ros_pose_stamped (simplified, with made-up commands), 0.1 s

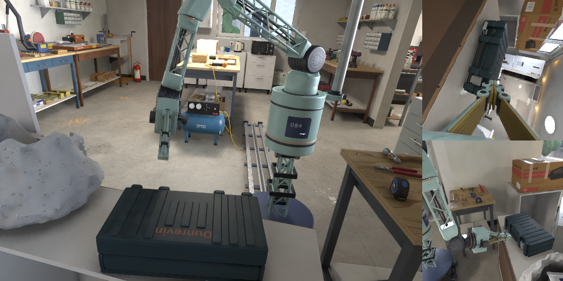R 764 -577 1007, 93 18 -32, 29 17 94, 0. Camera 1536 -376 1396, -92 -6 -39, -9 99 6
pose: {position: {x: 0.7635, y: -0.5767, z: 1.0071}, orientation: {x: 0.482, y: 0.653, z: 0.428, w: 0.398}}
gripper: {position: 0.0000}

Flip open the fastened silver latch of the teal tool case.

pose: {position: {x: 0.7940, y: -0.5838, z: 0.9801}, orientation: {x: 0.514, y: 0.588, z: 0.452, w: 0.430}}
gripper: {position: 0.0005}
